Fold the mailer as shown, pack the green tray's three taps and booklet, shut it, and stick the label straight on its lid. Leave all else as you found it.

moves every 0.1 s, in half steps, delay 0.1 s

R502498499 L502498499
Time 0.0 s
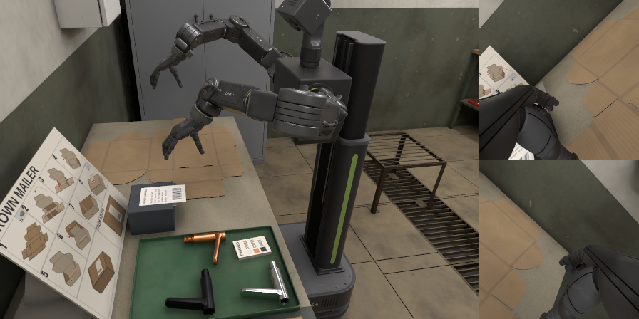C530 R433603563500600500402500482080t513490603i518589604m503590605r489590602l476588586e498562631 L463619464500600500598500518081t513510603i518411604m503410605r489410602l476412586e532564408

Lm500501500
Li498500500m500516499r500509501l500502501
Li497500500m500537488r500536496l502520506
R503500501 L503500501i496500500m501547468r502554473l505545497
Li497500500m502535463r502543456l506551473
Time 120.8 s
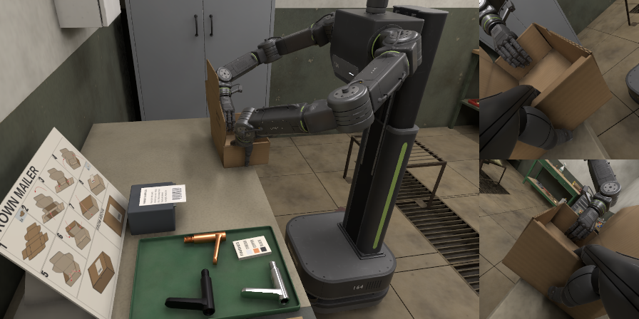C530 R493641556504599484521484404030t514535604i518581605m503573608r489576605l476583588e535584634 L508646496504600494523493403005t514470605i517453604m504453604r490451602l476454592e568574439

R500506491536502508500m502507500
R500506491538502507500m500498500r499500501l500499501
R500506489539500509500m499494500r499499501l500498501
R500504489534500507500
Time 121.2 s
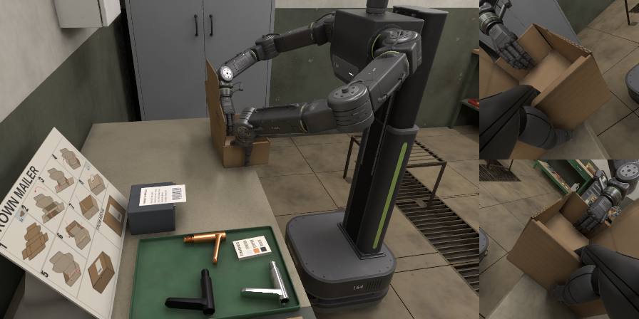C530 R493642557499600505521505402029t513539602i518581605m505581608r488579605l476582589e531579631 L508646496504600493523493403005t514470605i517453604m504453604r490451602l476454592e568574439

Rm499495500r500497500
Rm498490500r501494500
R499502494m498486500r501492500
Rm498486500r501490500
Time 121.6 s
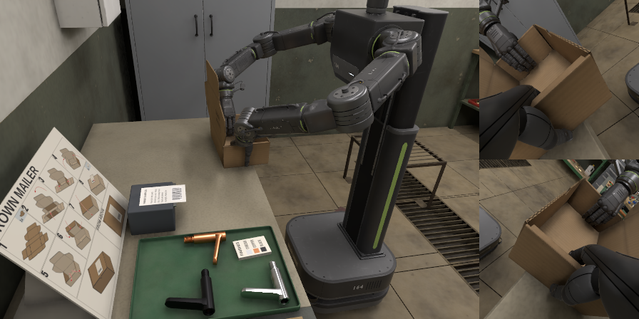C530 R493642557496599516521516404029t513539603i518581605m503580608r488579604l476581590e529577629 L508646496504600493523492403005t514470605i517453604m504453604r490451602l476454592e568574439

Rm498486500r501489500
Rm499486500r501489500
hold
Rt502519489i500499500m501500499r500501500
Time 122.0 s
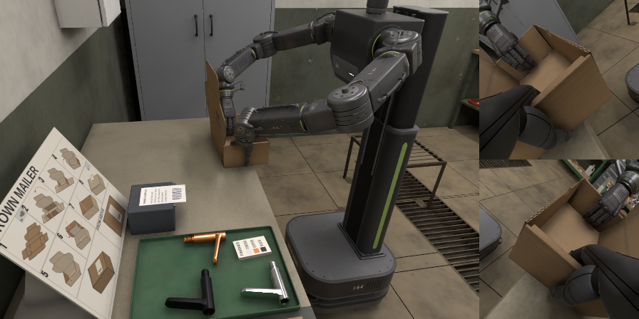C530 R493642557497599516521516404027t513538603i518581605m502576608r488575604l476581590e529577628 L508646496504600493523492403005t514470605i517453604m504453604r490451602l476454592e567574439

Rt504521487i500487501m501490498r501490499
Ri500484501r501483499
Ri501483500
Ri502483499m500494499r501487499
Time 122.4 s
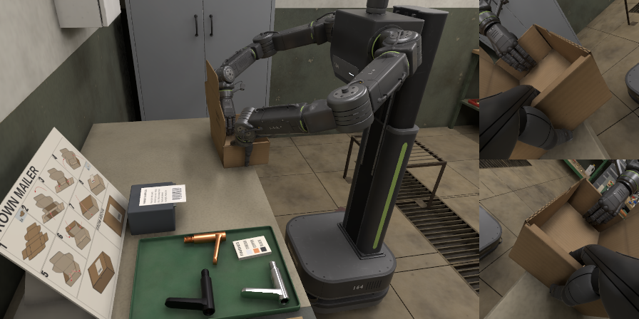C530 R493642557497599516521516404023t514538603i518573606m503574607r489573604l476581590e529577628 L508646496504600493523492403005t514470605i517453604m504453604r490451602l476454592e568574439

Rt503522486i502483498m500497499r501491499
Ri502484497r500494499
Rt502521487i500484497m500496499
Rr500495499
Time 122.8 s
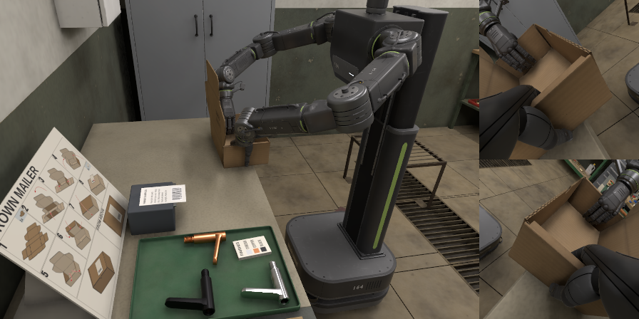C530 R493643557497599517521517404014t515539601i522564606m503569606r489566604l476581590e529577628 L508646496504600493523492403005t514470605i517453604m504453604r490451602l476454592e568574439

Rr501495499
hold
hold
hold
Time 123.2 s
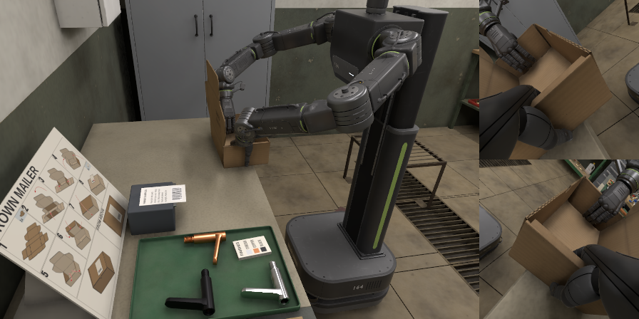C530 R493643557497599517520517404010t515540601i522561606m504565605r490563603l476581590e529577628 L508646496504600493523492403005t514470605i517453604m504453604r490451602l476454592e568574439

hold
Rt499508497i498494499m500497500r500497499
Rt499508498i496493501m499491502r499490500
Rt500512496m500488498
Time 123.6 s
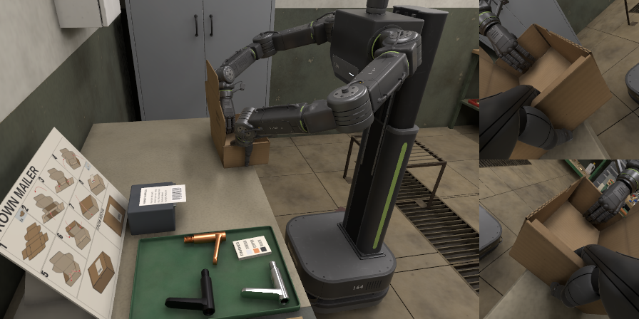C530 R493643557497599517520517404009t514539602i521559606m503564605r490561603l476581590e529577628 L508646496504600493523493403005t514470605i517453604m504453604r490451602l476454592e568574439

Rt501517493m500487497
Rt503522489i499494499m501485494
Ri499494499m501485493
Rt502522488i499494499m501485493
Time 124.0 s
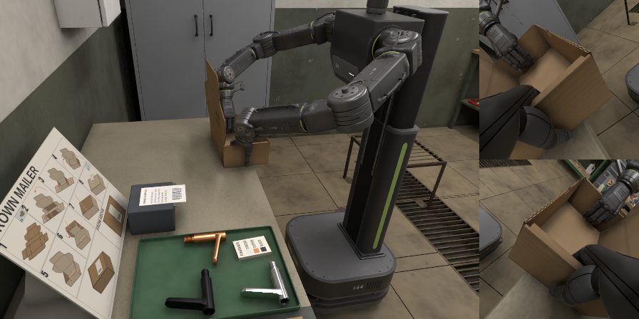C530 R493642557497599517521517404005t513538603i518556607m504555605r488556604l476581590e529577628 L508646496504600493523492403005t514470605i517453604m504453604r490451602l476454592e567574439

Ri498494499
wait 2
R500506496497502499500
R500510496494502496500
R500516496491502495500
R498520495490500493500
